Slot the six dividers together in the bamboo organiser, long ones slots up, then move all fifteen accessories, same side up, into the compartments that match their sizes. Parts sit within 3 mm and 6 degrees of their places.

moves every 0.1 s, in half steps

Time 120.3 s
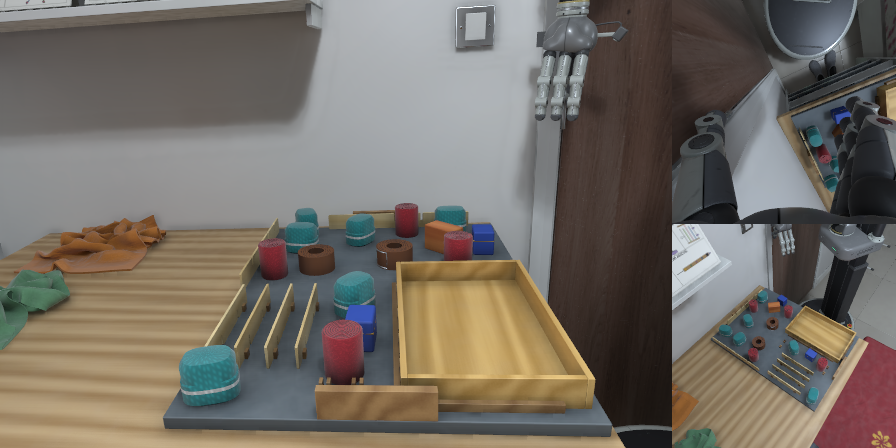C519 R621535528500600500446500416152t500408676i530590678m500590678r470590678e655391473

hold
Ri500503499r500503499
Ri500513494r500513494
Ri500520490r500520490
Ri500528482r500528482
Ri500522485r500522485
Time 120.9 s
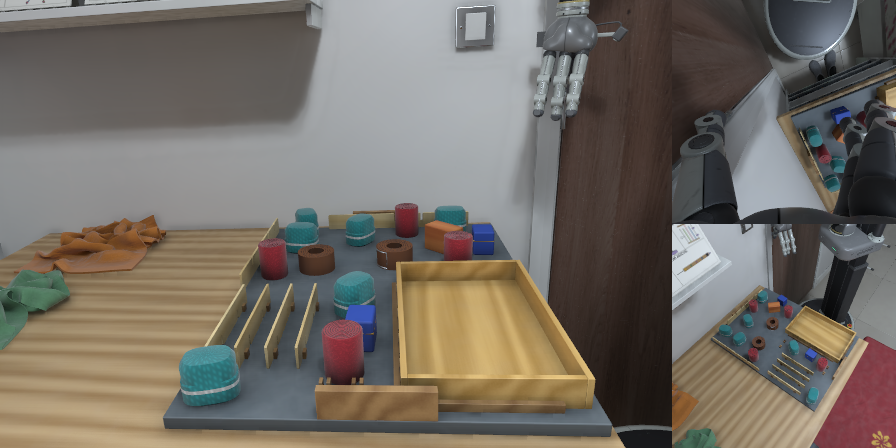C519 R621535528500600500446500416152t500408676i530609669m500590678r470609669e655391473

Ri500515489r500515489
Ri500507494r500507494
hold
Rt500501500m500499500
R493500497500506500500t500509500m500491500
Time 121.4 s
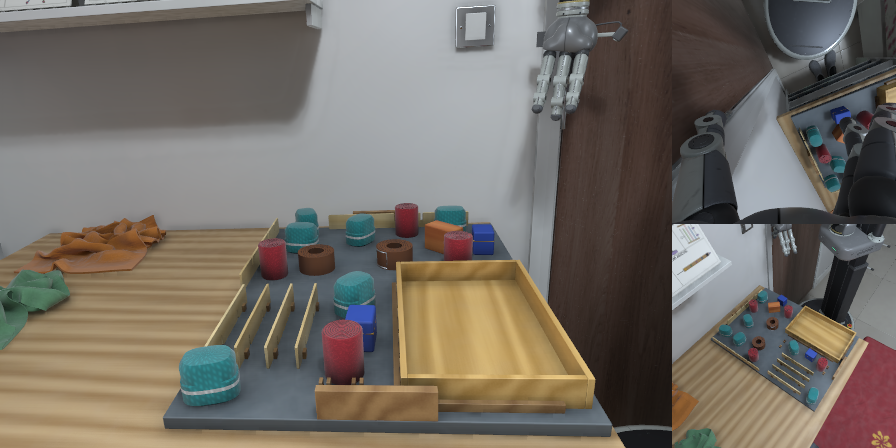C519 R620535528500600500445500416152t500408676i530621661m500589678r470621661e655391473

R482498495500516500500t500512500m500488500
R463498489500534500500t500511500m500489500
R441496482500552500500t500509499m500490499
R426496478500562500500t500508499m500489499
R421496477500568500500t500507500m500489500
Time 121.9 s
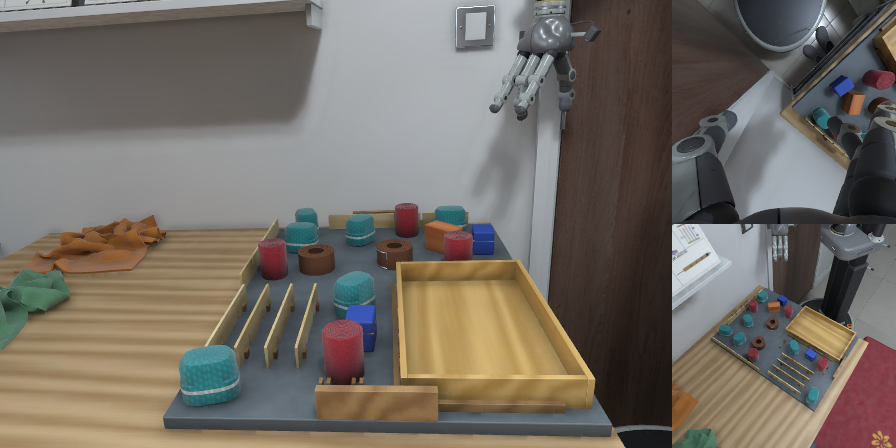C519 R606534524501600500414501448123t500424676i530620661m500570678r470620661e651392474

R420496475498572501500t500506500m500488500
R420494475499572503500t500507500m500488500
R425494476501566502500t500508500m500488500
R435494479500556500500t500508500m500495500
R451496485498544501500t500509500m500495500
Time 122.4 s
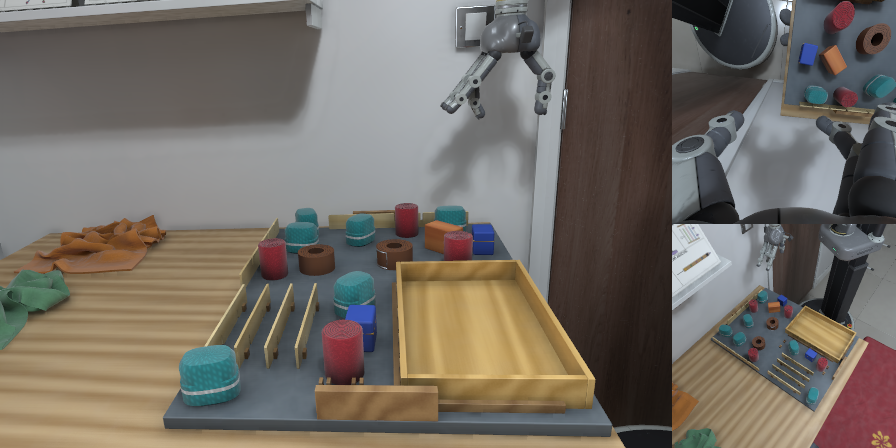C519 R587532519501600500400501504100t500432676i530620661m500556678r470620661e642394475

R470498492499528503500t500509500m500496500
R485500496499514503500t500509500
Rt500505500m500499500
Rt500505500i500503497m500487499r500503497
Rt500500499i500505496m500499500r500504496
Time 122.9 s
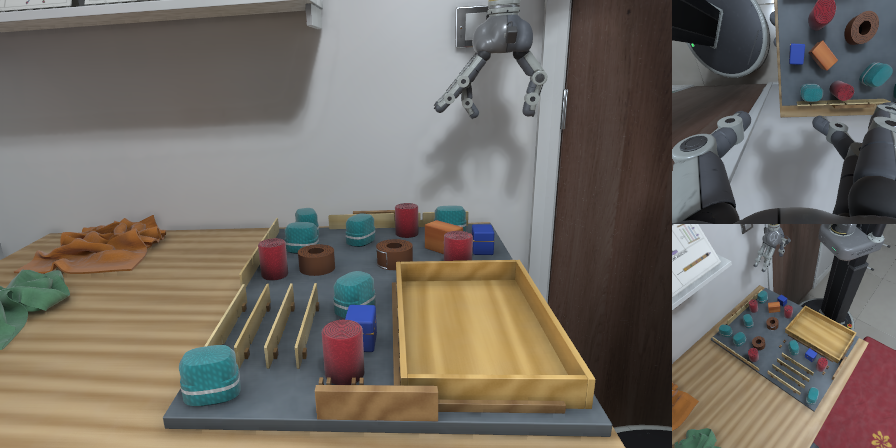C519 R582532517500600500402500518082t500443676i530620661m500547678r470620661e640394475

Rt500503499r500505496
Rt500503500 B500500504
Ri500504496r500503497 B501500517
Rr500504496 B503500534
R498500497 B504500548
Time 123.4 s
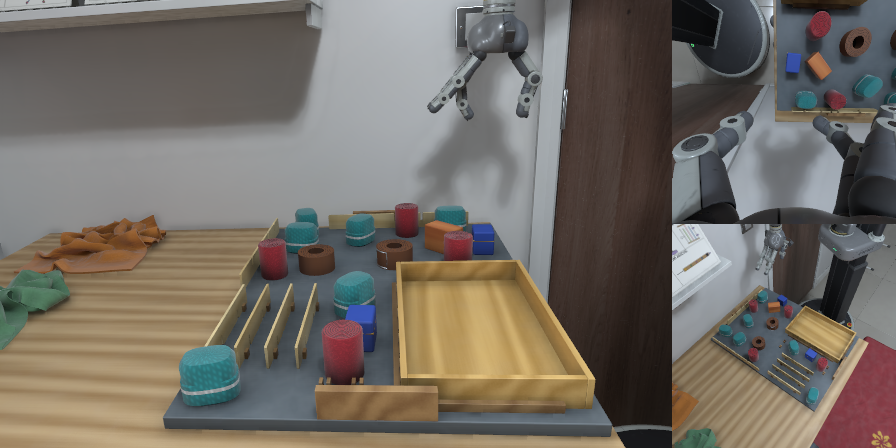C519 R577532511499600500401499511082t500445676i530622659m500551678r470620661e638394474

Rt500501500i500504496 B504500558
Ri500503497 B504500564
B505500563
R499500498 B504500557
B503500547
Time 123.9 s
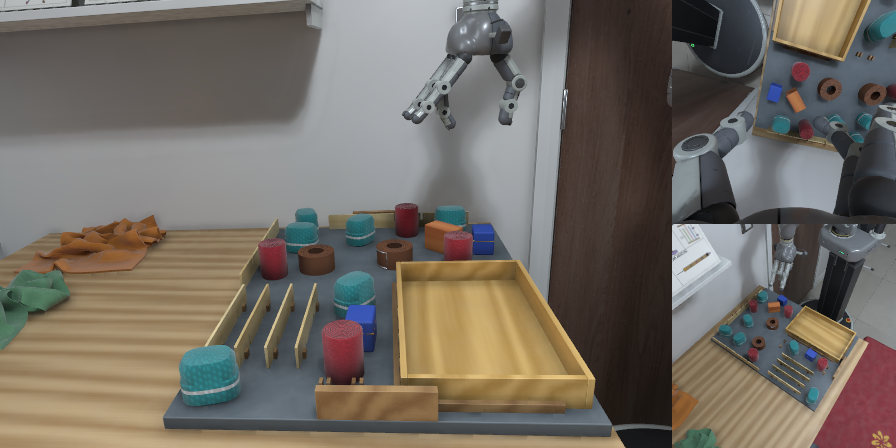C519 R562532486500600500401500487082t500446676i530621660m500551678r470621660e631394465

B502500533
R502498503i500503497 B501500515
hold
hold
Ri500503497
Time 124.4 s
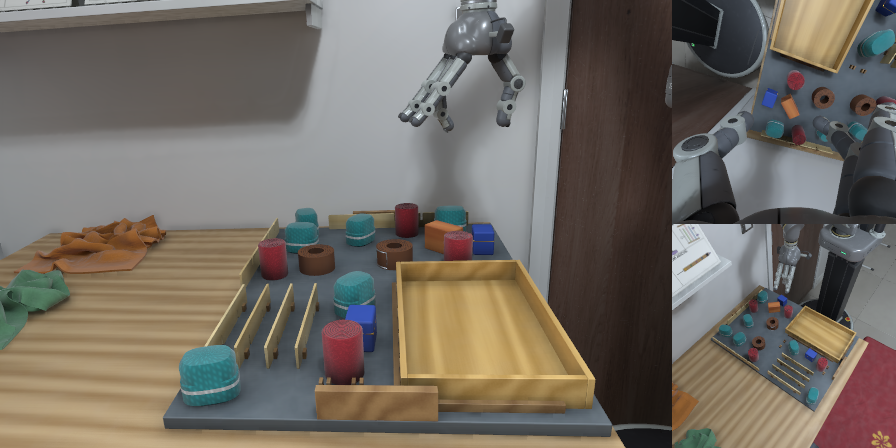C519 R561532482500600500401500483082t500446676i530620661m500551678r470621660e629394462

R500500500
Ri500503497
Ri500503497
Ri500503497
Ri500503497
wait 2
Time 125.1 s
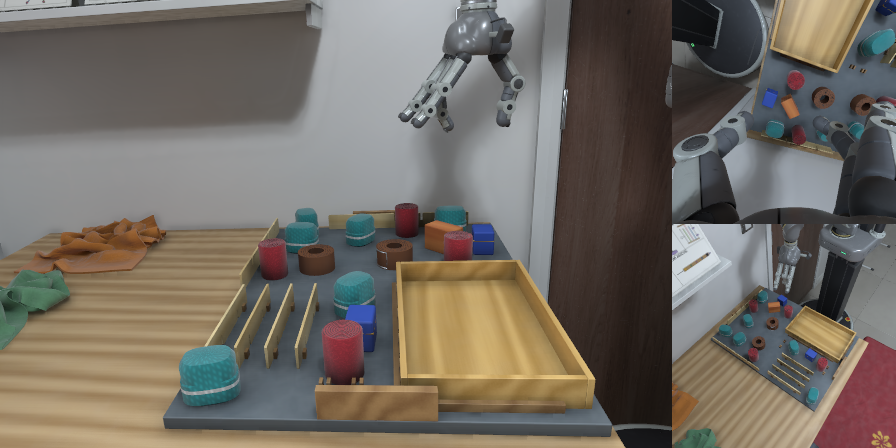C519 R561532482500600500401500483082t500446676i530616664m500551678r470621660e629394462

R500508500e500508500
R500522500e500522500
R500536500e500536500
R500546500e496542501
R500550500e494542502
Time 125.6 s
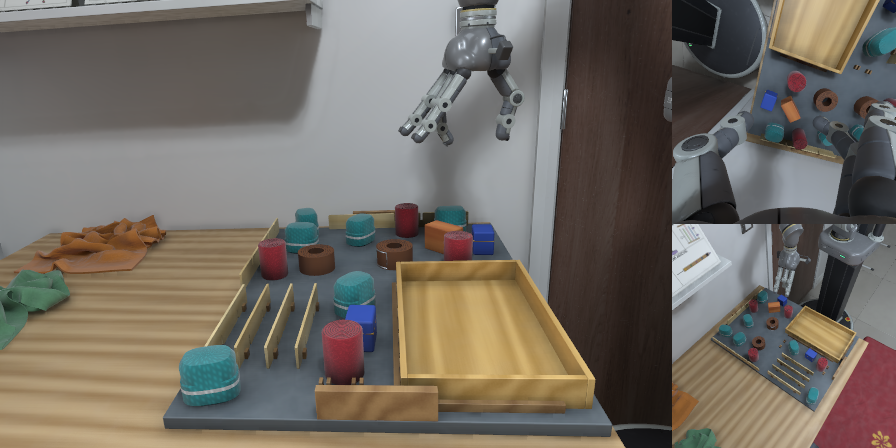C519 R561538482500600500401500483082t500446676i530616665m500551678r470621660e629401462

R500546500e497540502
R500538500i500506495e502538499
R500532500e506538498
R500520500e511530498
Ri500505496
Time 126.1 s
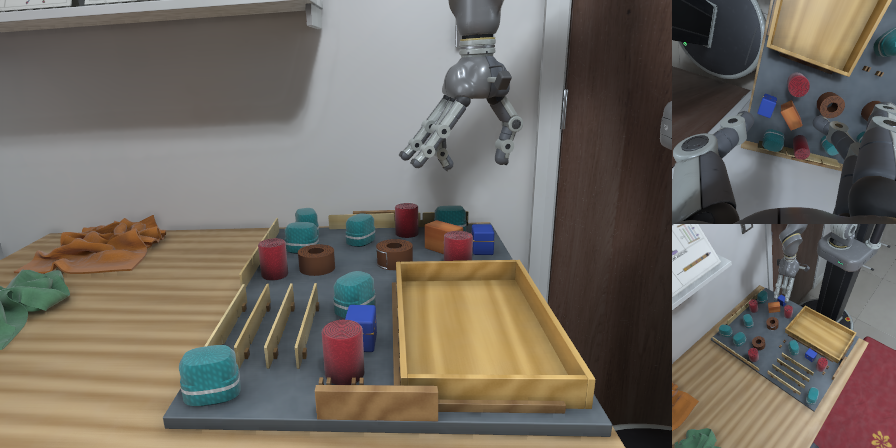C519 R561550482500600500401500483082t500446676i530618663m500551678r470621660e629412462

Ri500505496
Ri500505496
Ri500504496
hold
R501502504500504500500i500503497
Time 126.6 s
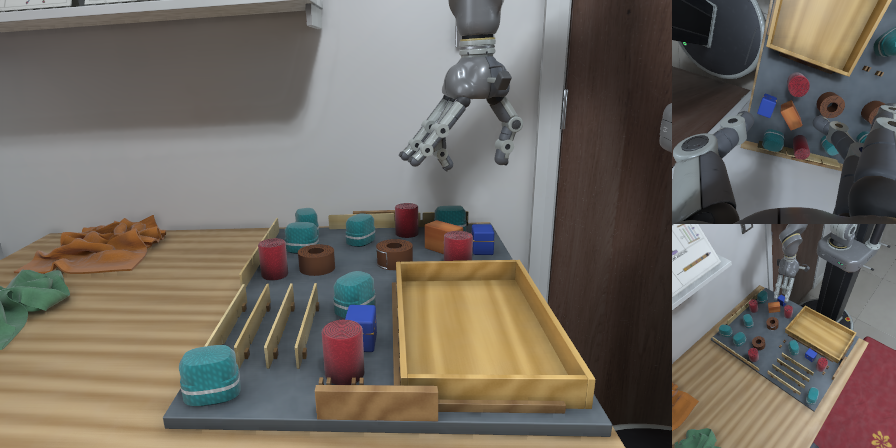C519 R561550482500600500401500483082t500446676i530622660m500551678r470621660e629412462

R500506510500514500500i500505496
R499512520500532500500
R500518532500552500500i500503497
R500522539500566500500
R498522540501574502500
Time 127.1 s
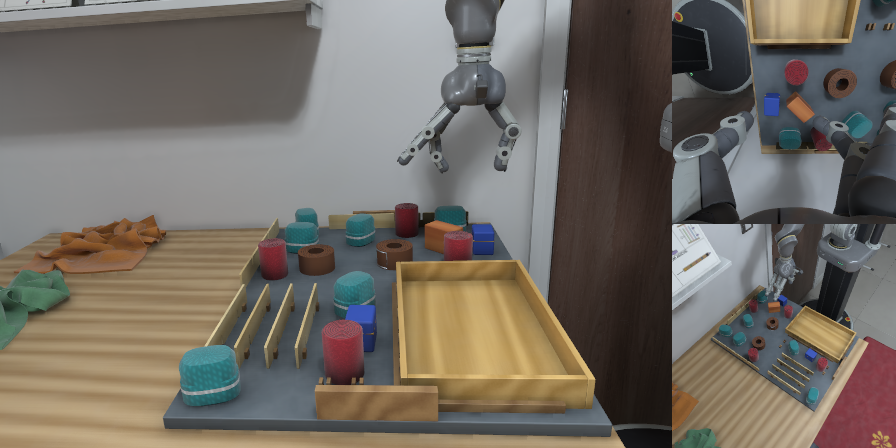C519 R561553488500600500401500515082t500446676i530625656m500551678r470621660e625414464

R499520537499578503500
R499520534498580501500
R499518534500580500500
R499518534501578502500
R500518532501578502500
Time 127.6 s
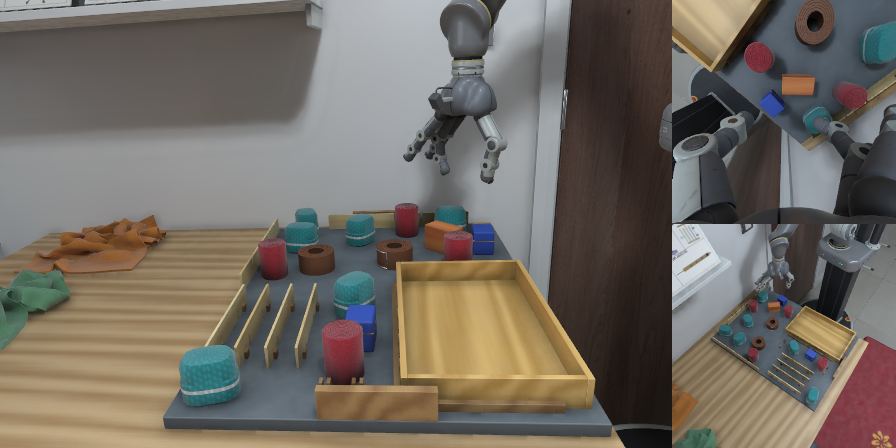C519 R560559499499600500446499584082t500446676i530625656m500551678r470621660e619417465

R502518530498580501500
R500518532498580501500
R500518532500578500500
R499516530501578502500
R499516530501580502500
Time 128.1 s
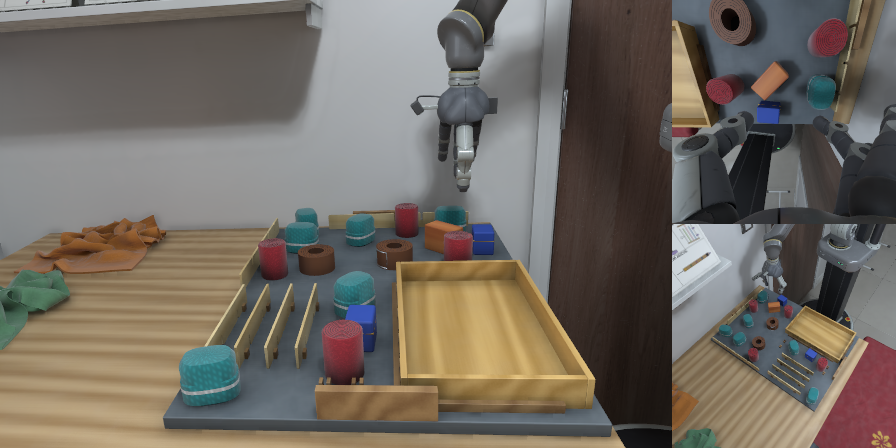C519 R561564508498600500522500598082t500446676i530625656m500551678r470621660e611421465

R500518532498578501500
R498518533498578501500
R499520534498580501500
R499520534500580500500r500505496
R499522537500578500500
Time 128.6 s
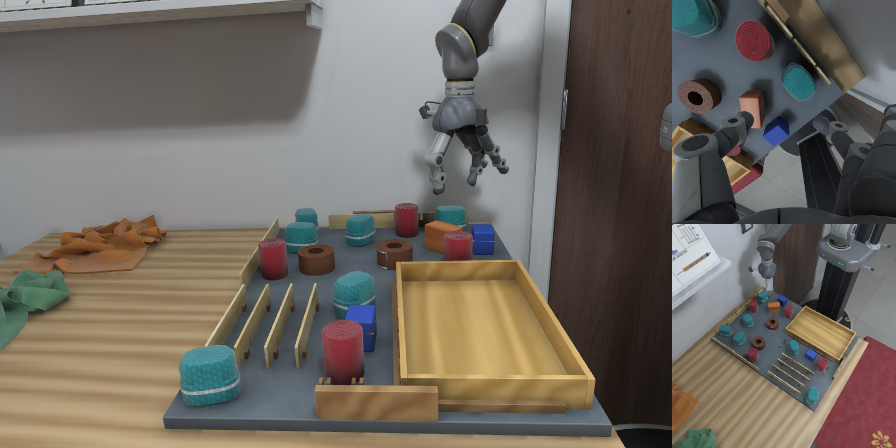C519 R561569516498600500580502560082t500446676i530625656m500551678r470621660e602427464

R500526539498576501500
R500530539499570503500r500501499
R501536536501560502500
R499538527500544500500
R499532516500524500500
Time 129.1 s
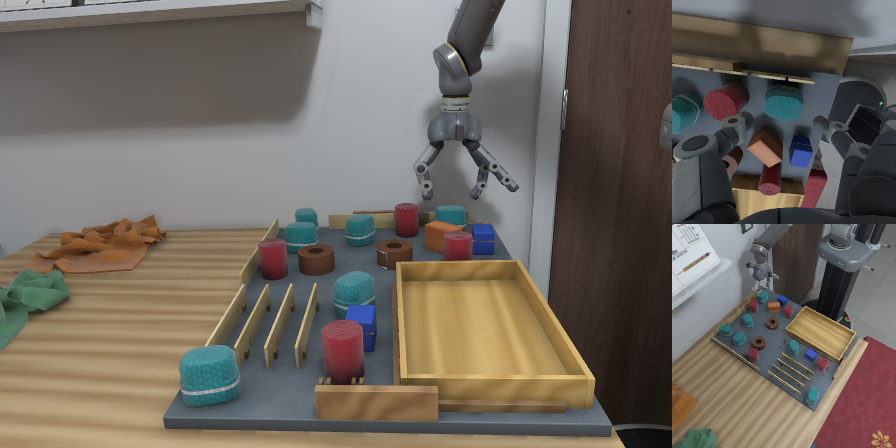C519 R560579527498600500600502494082t500446676i530625656m500551678r470625656e591437466

R500522507501508502500
hold
hold
hold
hold
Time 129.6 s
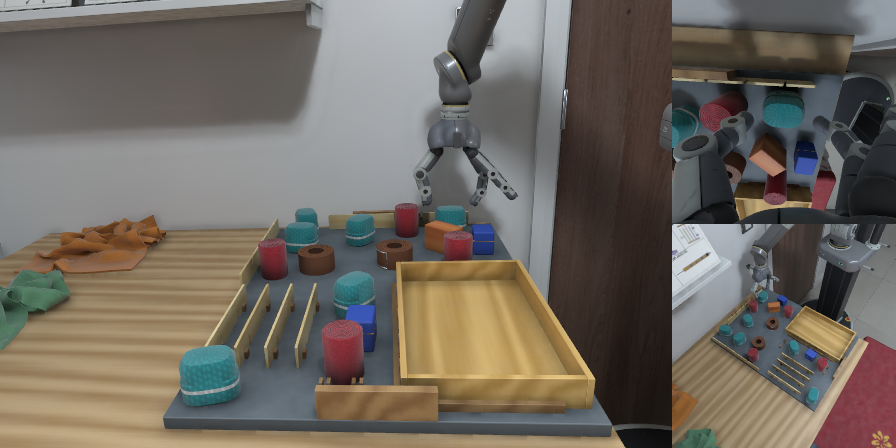C519 R560581528497600501599503490082t500446676i530625656m500551678r470625656e590439467

R499508498
R498518497
R497526499498500501500
R497528499
R500520500
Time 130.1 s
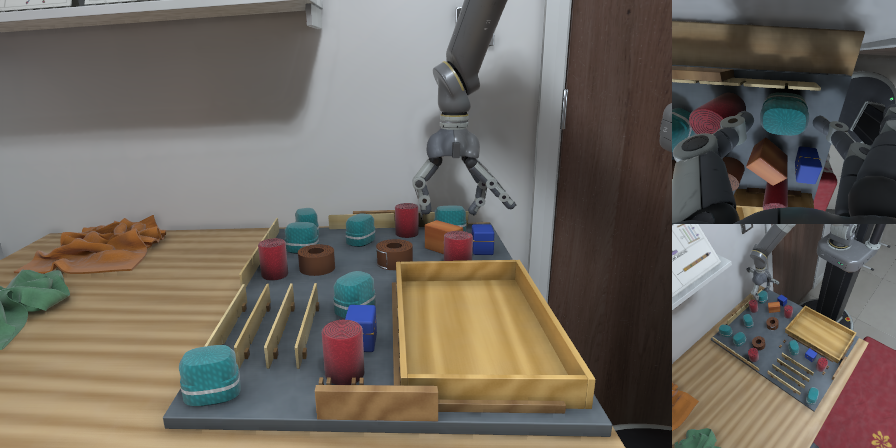C519 R560587527497600500599503490082t500446676i530625656m500551678r470625656e588442469

R502512499t500504500m500496500
R502506499t500512500m500488500
Rm500488500
Rt500501500i500499501m500498500
Rt500504499i500496503m500493499r500497503
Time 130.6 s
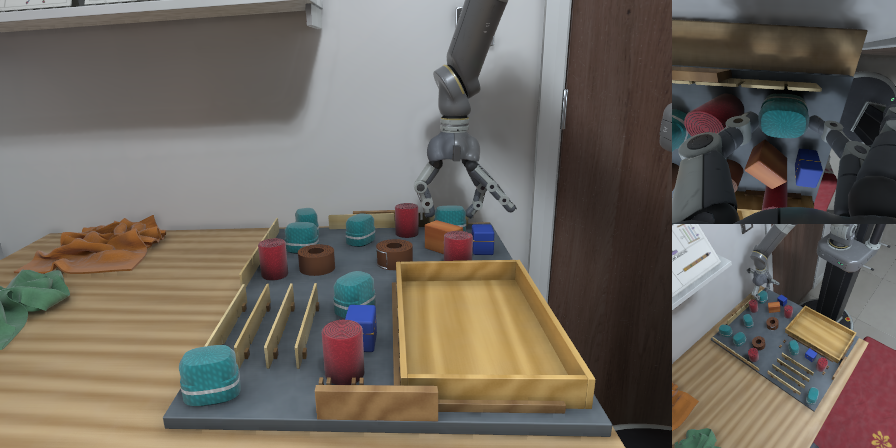C519 R560588527497600500599503490067t500454676i530625656m500543678r470625656e587443470

R500500500t500509498i500493506m500484497r500493506
Rt500514498i500493506m500479496r500493506
Rt500513498i500492506r500492506
Rt500516497i500492506m500478495r500492506
Ri500492506r500492506
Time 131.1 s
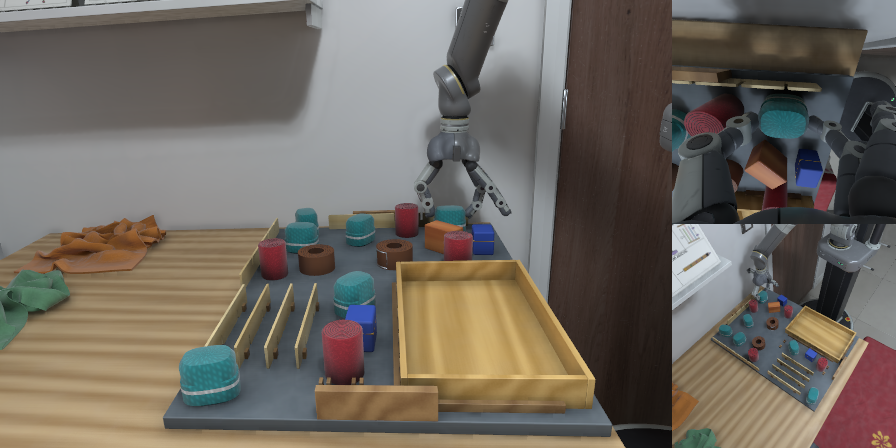C519 R560588527496600500599503490064t500455676i530614666m500542678r470614665e587443470

Ri500492505r500492505
R501498497t500515498i500492505r500492505
R509492484i500492505r500492505
R517488471i500492505r500492505
R519486468500498500500i500492504r500492504
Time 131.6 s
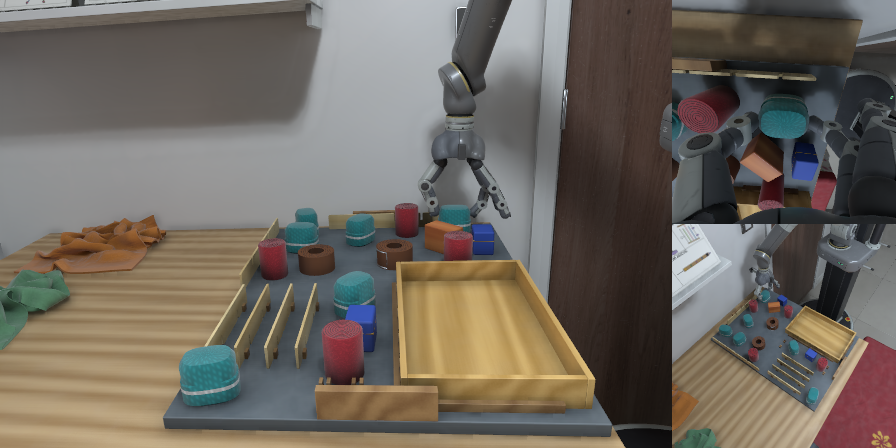C519 R562587523496600500600504491064t500455676i530602673m500542678r470602673e589440468

R515488473
R509492484
Ri500496501r500496501
hold
hold
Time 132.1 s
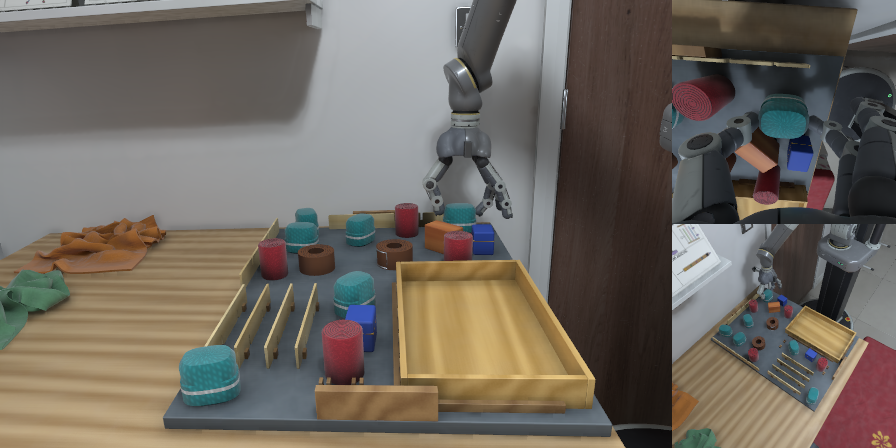C519 R564585520496600500600504491064t500455676i530595676m500542678r470595676e591437465

R499508503497498499500
R499516503
R501516502
R500510500t500511499m500483497
R502506499t500504499m500494499
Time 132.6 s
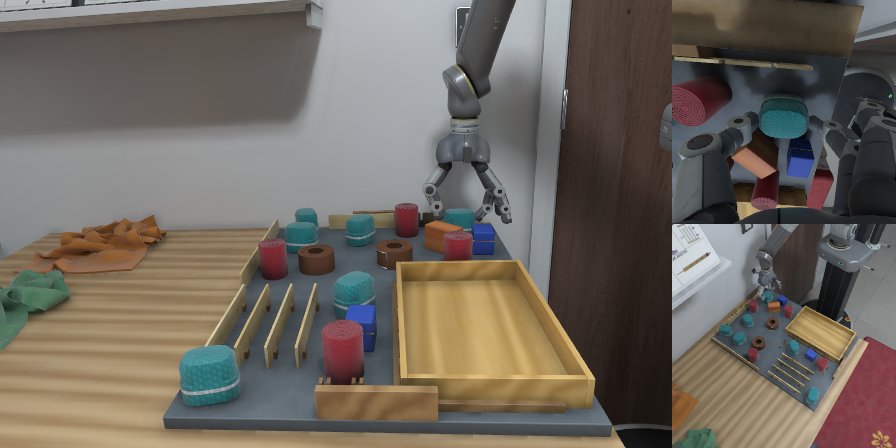C519 R564588520497600499600503492064t500454676i530594676m500542678r470594676e589440468

Rt500499500m500501500
Rt500498500m500502500
R500502500t500497500m500503500
Rt500496500m500504500
Rt500494500i500513493m500506500r500513493
Rt500496500i500522488r500517491
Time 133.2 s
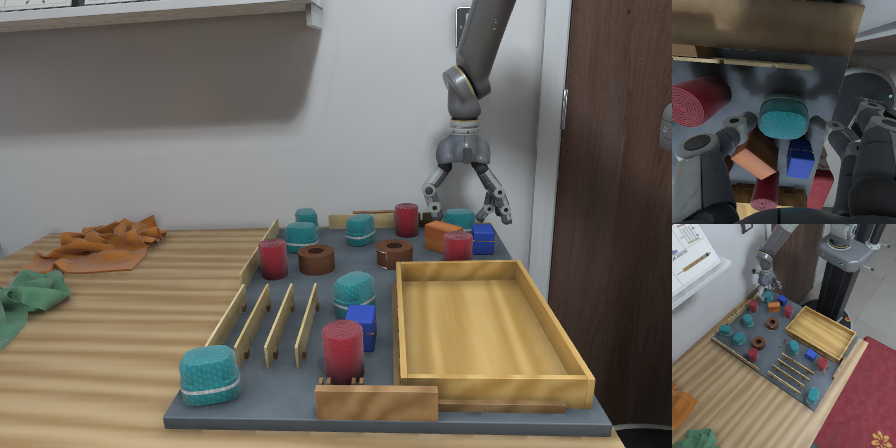C519 R564589520497600499600503492071t500451675i530594676m500546678r470595676e589440468

Rr500521488
Ri500513491m500501500r500515491
Ri500511492r500512492
Rt500501500i500509493r500508493
Rr500505495
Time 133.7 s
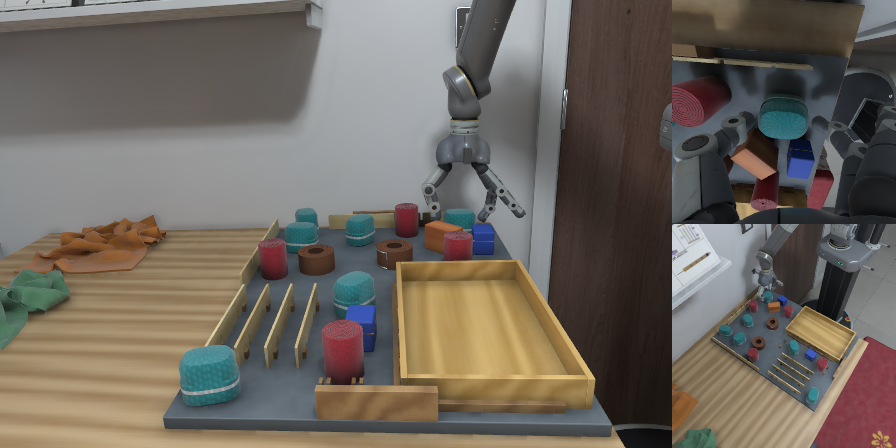C519 R564589520497600499600503492079t500447676i530623659m500549678r470622660e589440468

Ri500502498r500504496
Ri500503497r500505496
hold
Rr500505496
R500496500r500501498
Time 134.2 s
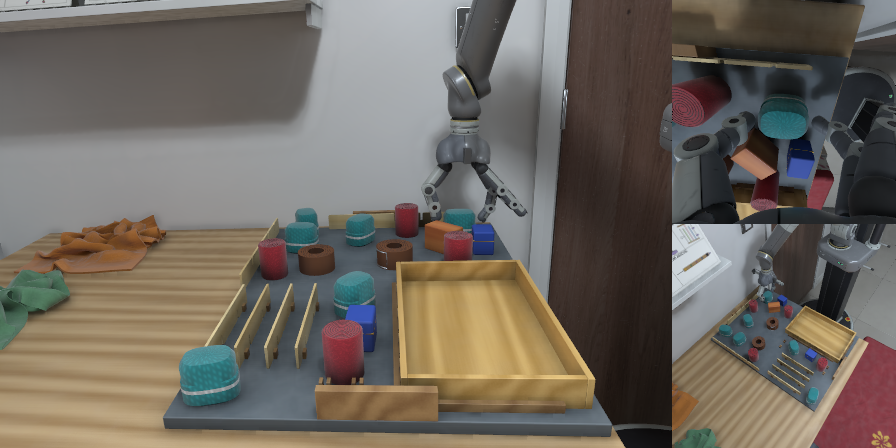C519 R564589520497600499600503492078t500448676i530622660m500549678r470624658e589440468

R500484500
R500468500r500501499
R500446500r500505496
R500434500r500505496
R500446500
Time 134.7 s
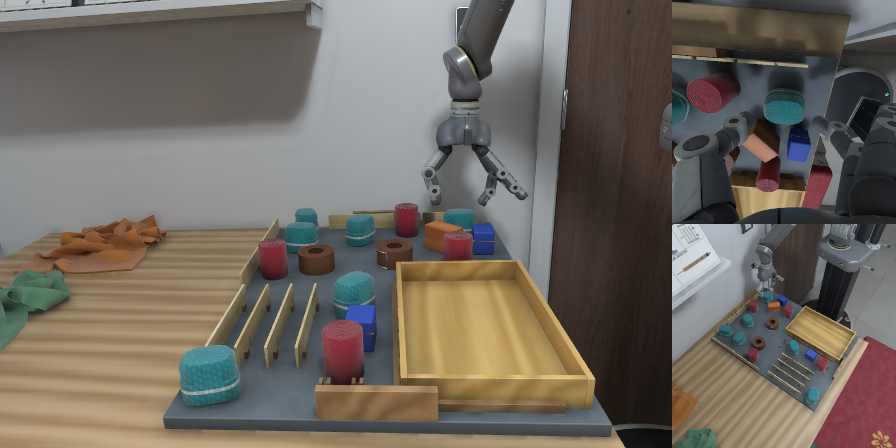C519 R564579521496600499600504492078t500448676i530622660m500549678r470624658e594433463

R500468500
R500486500
hold
hold
hold
Rt500498501i500502498m500502501r500499500
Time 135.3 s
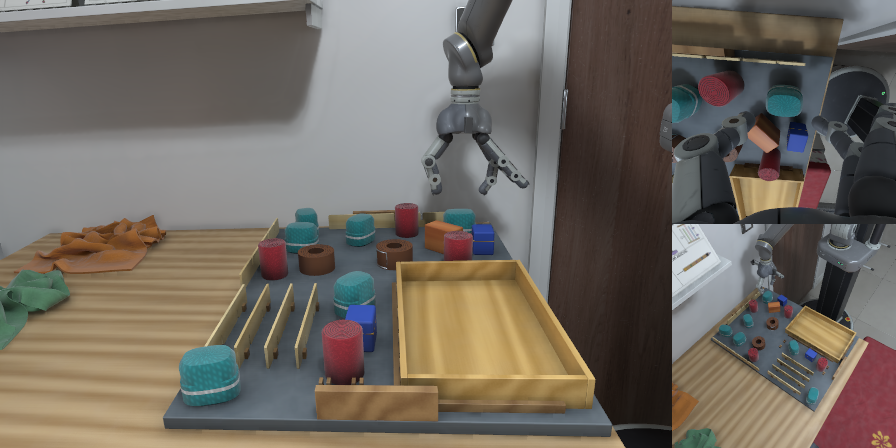C519 R564573520497600499600503492078t500448676i530622660m500549678r470624658e596431461

Rt500488503i500495504m500512503r500492506
Rt500478504i500482513m500521503r500482513
Rt500468501i500480513m500533500r500476514
Rt500472498i500478511m500530497r500483509
Rt500481497i500487505m500520497
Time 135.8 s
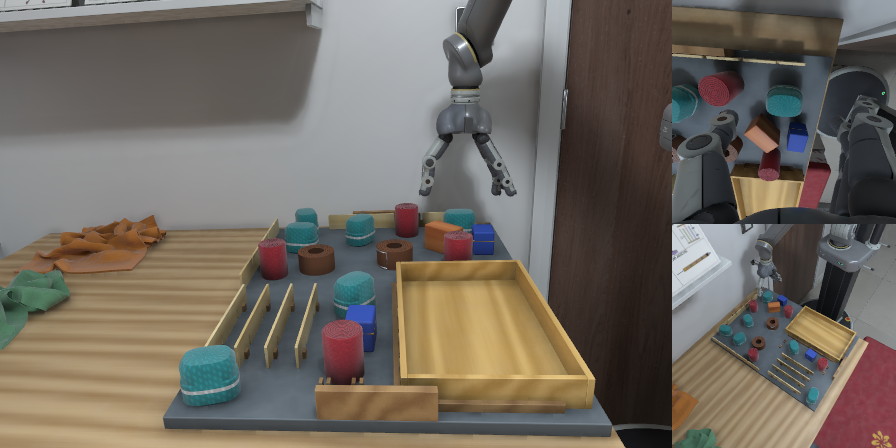C519 R564573520497600499600503492140t500419679i530598676m500582680r470597676e596431462

Rt500490498r500494502
Rt500493498
hold
R498500501500498500500t500506499i500491500m500491500r500490500
R498500501502496499500t500511500i500488500m500488500r500487500
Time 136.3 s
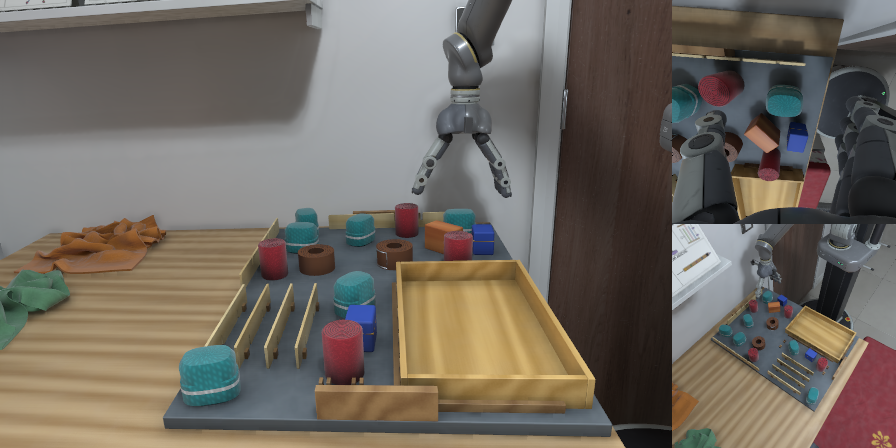C519 R564573520497600499600503492152t500408676i530591678m500590678r470591678e596431462

R498500501502492499500t500511500i500488500m500489500r500489500
R497500502502486499500t500509499i500489499m500490499r500489499
R497500502502480499500t500508500i500489500m500489500r500489500
R495500503502476499500t500507500i500488500m500489500r500489500
R493498505502472499500t500506499i500488500m500488500r500488500
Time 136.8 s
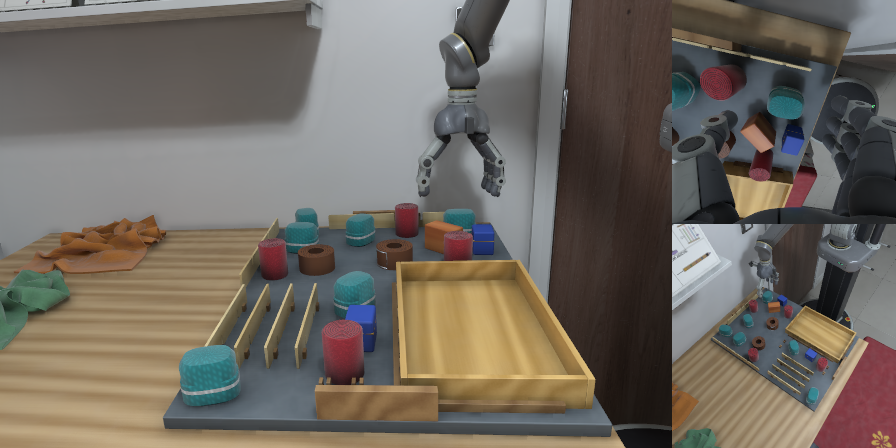C519 R563573521498600500600502506124t500423677i530571678m500571678r470571678e596431462

R493500505503468498500t500507499i500488500m500489500r500488500
R493500505503464498500t500507499i500488500m500489500r500488500
R491500504502462496500t500509500i500488500m500489500r500488500
R491500504502460496500t500509500i500488500m500488500r500488500
R491500504503458498500t500510500i500488500m500488500r500488500
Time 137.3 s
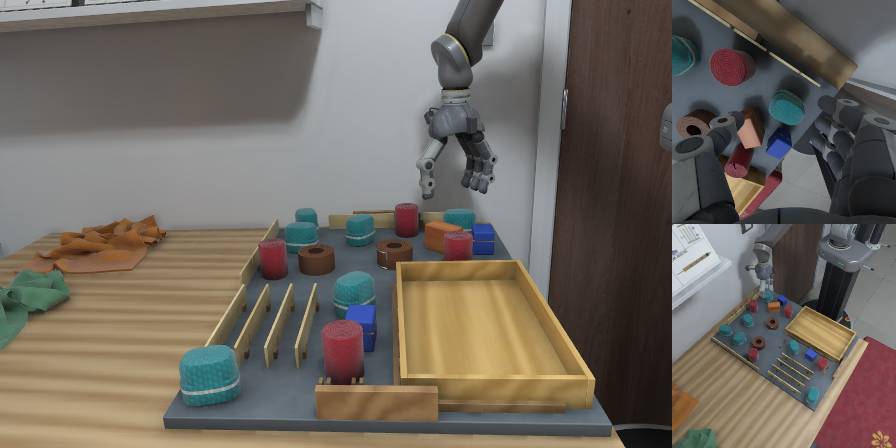C519 R561573522500600502592499539098t500433676i530553678m500554678r470553678e596432464

R489498505503456498500t500511500i500488500m500488500r500488500
R490500507505456497500t500511500i500488500m500488500r500488500
R490502507505456497500t500511500i500488500m500488500r500488500
R491500504502456496500t500511500i500488500m500488500r500488500
R491498504502458496500t500512500i500488500m500487500r500488500
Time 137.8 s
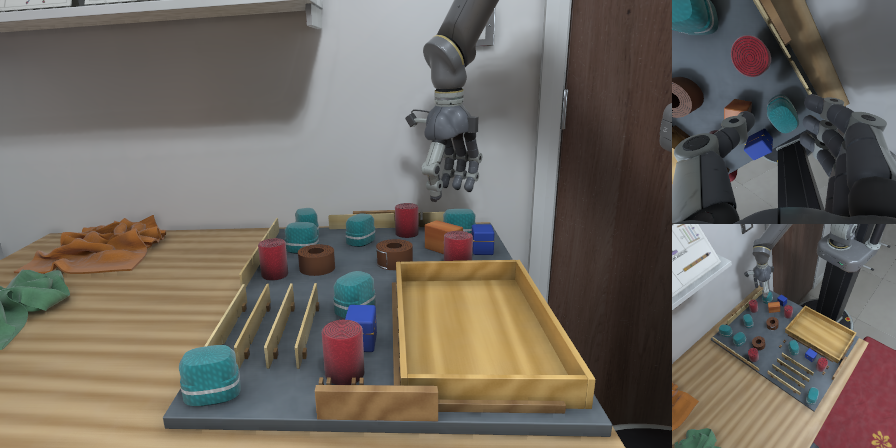C519 R558573524502600506564494577063t500449676i530533678m500535678r470534678e597432467

R489500505503460498500t500512500i500488500m500487500r500488500
R488500504503460498500t500512500i500488500m500487500r500488500
R488500504503462498500t500512500i500495500m500494500r500494500
R489500505503466498500t500512500i500495500m500494500r500494500
R491500504503470498500t500513500
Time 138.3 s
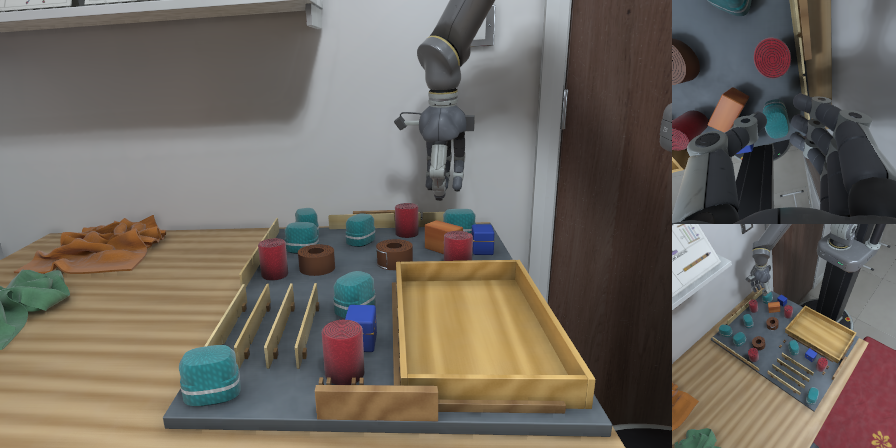C519 R554573526502600510530490595031t500466676i530520678m500520678r470520678e597432469

R489500505503474498500t500513500
R490498507502478499500t500502499m500498499
R491500508502482499500t500504498i500496499m500497499r500497499
R492500510502488499500t500503500i500499500m500500499r500499500
R493500507500492500500t500507499i500497499m500498499r500497499
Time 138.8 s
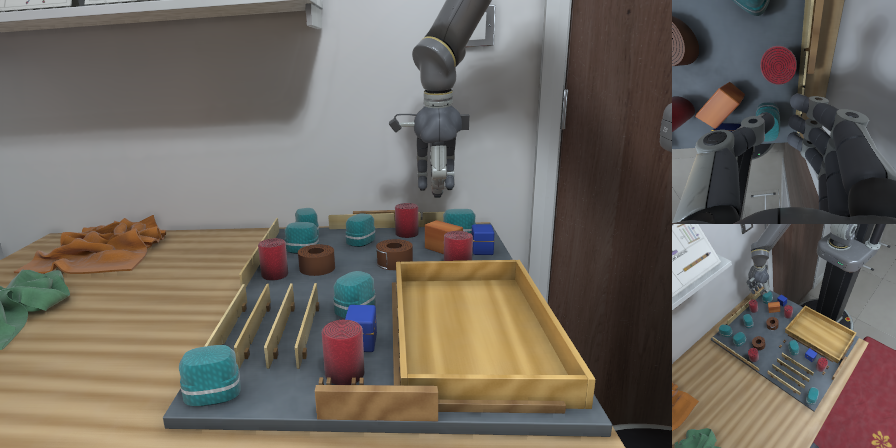C519 R552573527501599512512488599018t500475675i530517678m500516678r470517678e597432470

R493500507t500511497i500496498m500496498r500496498
R494502512t500502500i500501500m500501500r500501500
R494506512t500501500i500501500m500501500r500501500
R496508512t500502499i500499500m500499500r500499500
R498510511t500499501i500501501m500502501r500501501
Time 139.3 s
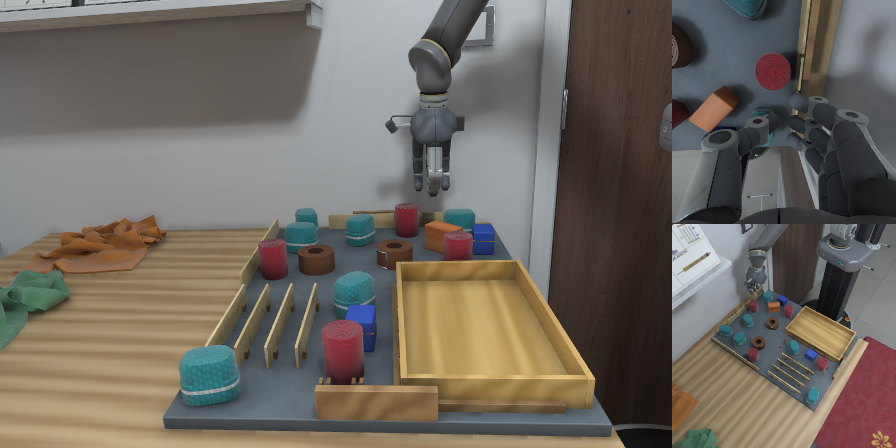C519 R550574531501599512509488599011t500482674i530516677m500516677r470515677e596434472

R498510511t500502500i500499500m500500501r500499500
R499512513t500498502i500503501m500502501r500503501
R502514513
R502516513
R501516512
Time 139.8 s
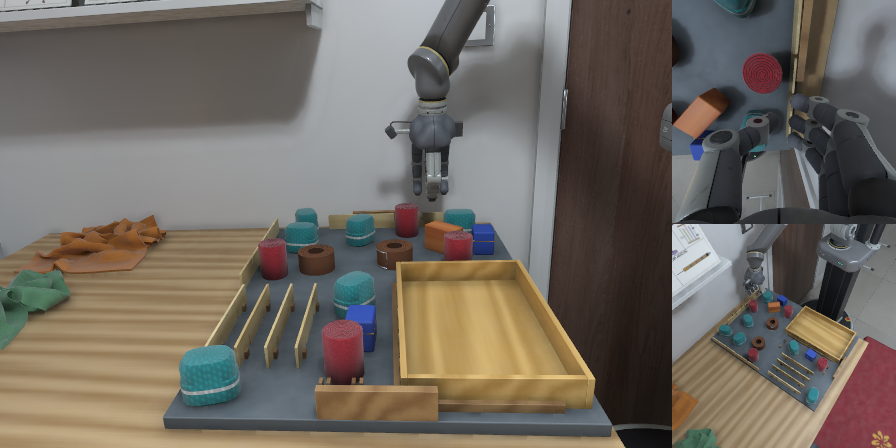C519 R550578534501599512509488599013t500481676i530517678m500517678r470517678e594437476

R500516510m500501500
R501516512
R502516511
R501516509
R501514509
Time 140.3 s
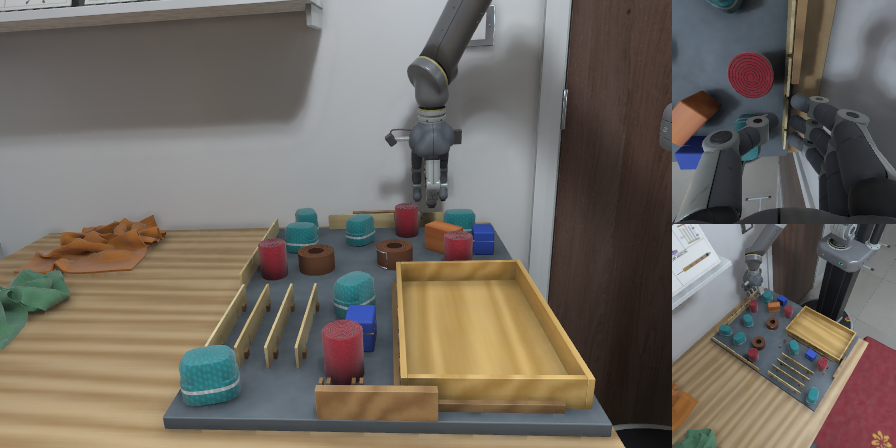C519 R550582537501599512509488599014t500480676i530517678m500518678r470517678e592440479

R501512509
R501512509
R500510507
R501508504
R501506504
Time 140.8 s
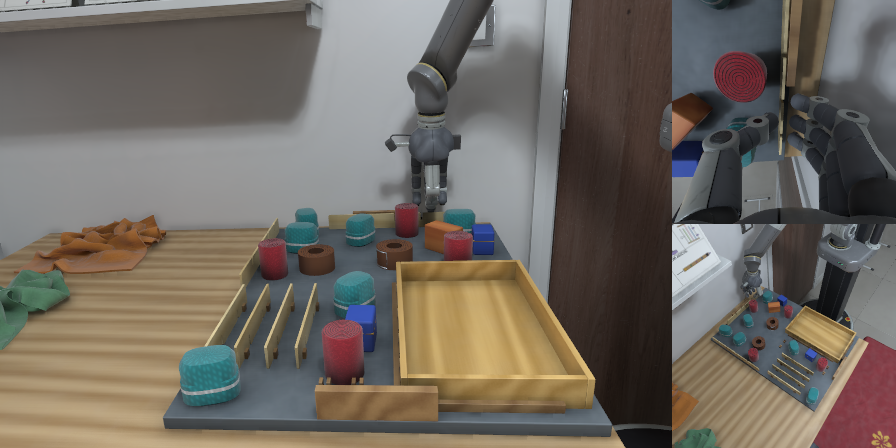C519 R551586539501599512509488599014t500480676i530517678m500518678r470517678e591442481

R501506502
R500504500
hold
hold
R500508500
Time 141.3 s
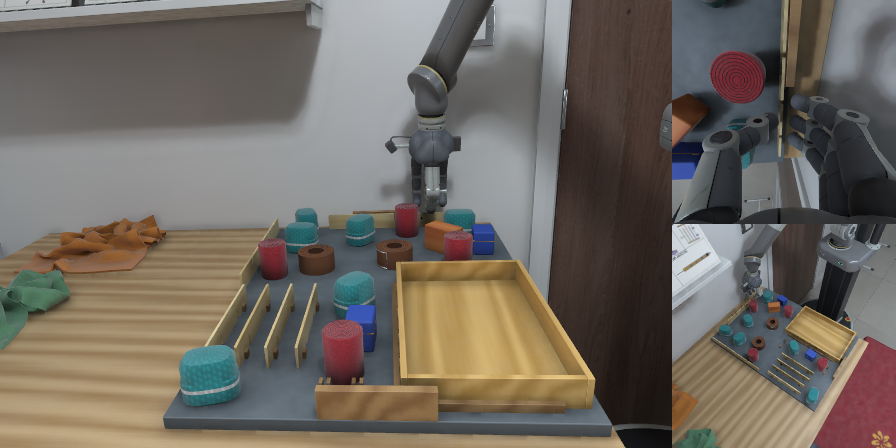C519 R551587539501599512509488599014t500480676i530517678m500518678r470517678e591443481

R500516500
R500522500501500497500
R500524500
R499522498500500500500
R500514500t500504500i500496500m500496500r500496500
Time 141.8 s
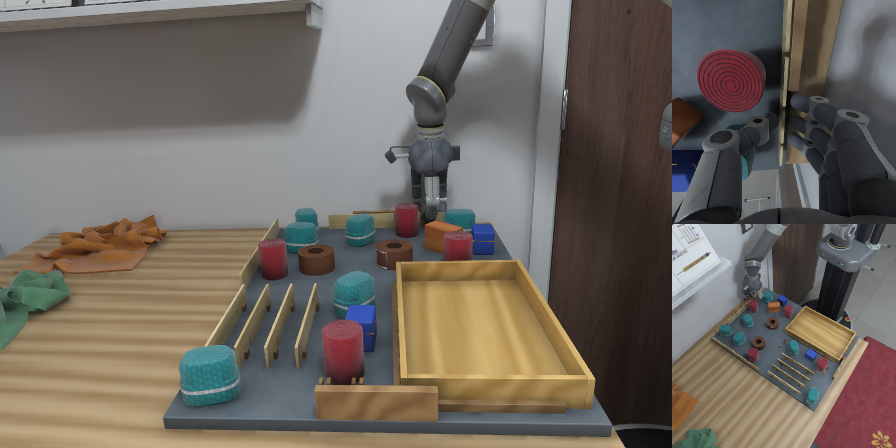C519 R551592539502599512509488599014t500480676i530517678m500518678r470517678e588447482

Rt500505500i500495500r500495500
Rt500505500i500495500m500496500r500495500
Rt500505500i500495500m500495500r500495500
Rt500505500i500495500r500495500
Rt500505500i500495500m500495500r500495500
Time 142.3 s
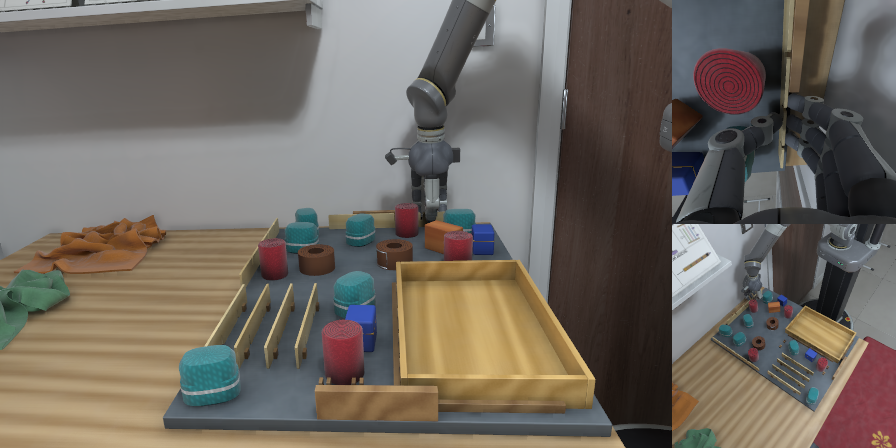C519 R551593539502599512509488599002t500486676i530511678m500512678r470511679e588447483

Rt500500499i500499500m500495500r500499500
Rt500506497i500497498m500498499r500496498
Rt500517492i500491496m500493497r500491496
Rt500527486i500486494m500488494r500486494
Rt500529484i500485493m500487493r500485493
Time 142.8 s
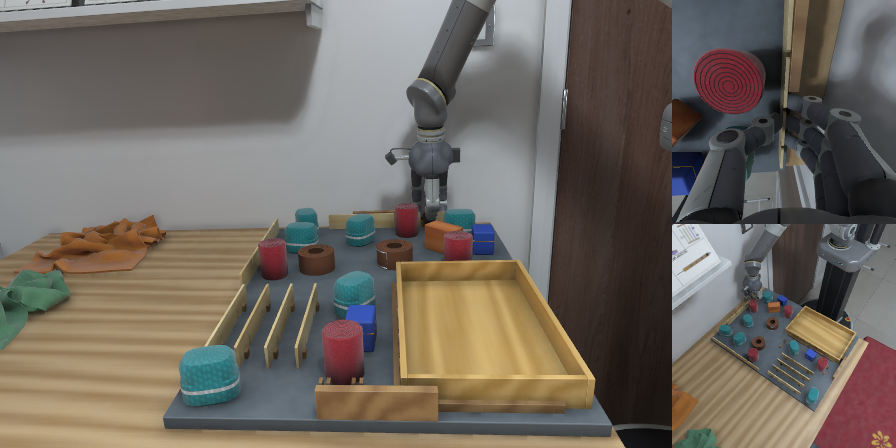C519 R551593539502599512509488599000t500487676i530510678m500510678r470510678e588447483

Rm500486493r500484493
Ri500485493
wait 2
R500484500
R500462500
R500434500
R499416496e537450479
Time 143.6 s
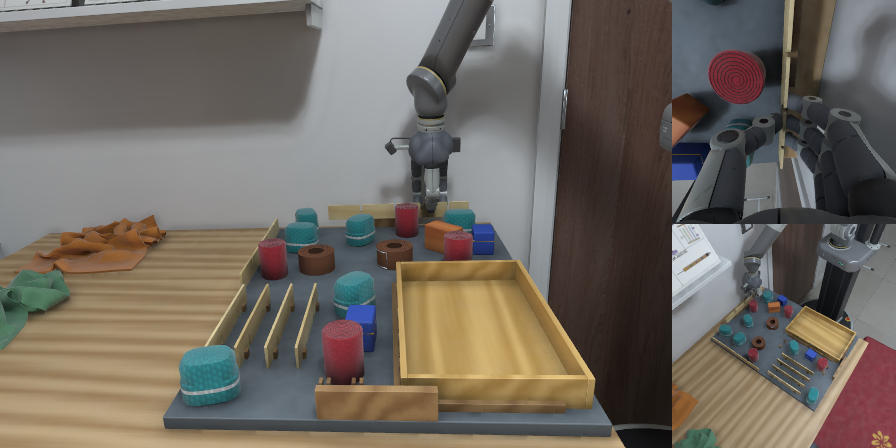C519 R551587539502599512509488599000t500488675i530509678m500509677r470509678e591442480

R499420481500496500500
R498434462500490500500
R494454431499480498500
R490474405499470498500
R489488396499462498500
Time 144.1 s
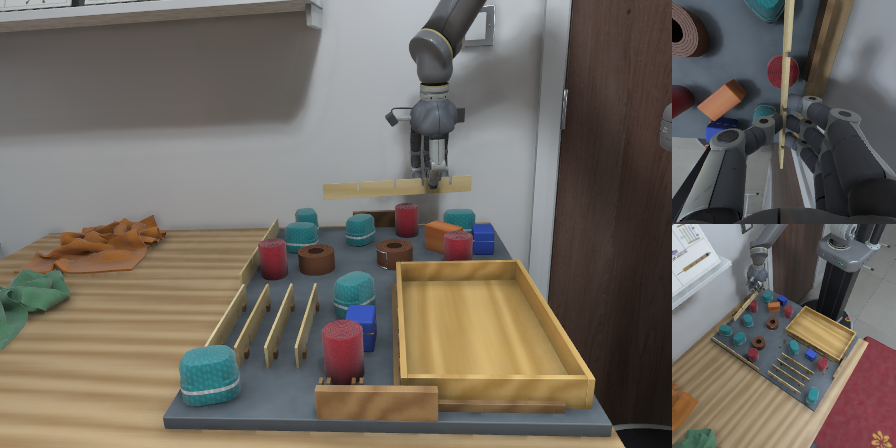C519 R549569525499599512494488599000t500488675i530509678m500509677r470509678e600429470

R491496395499458498500
R490500398499458498500
R490500400497458499500
R491500402497456499500
R493500405498454501500
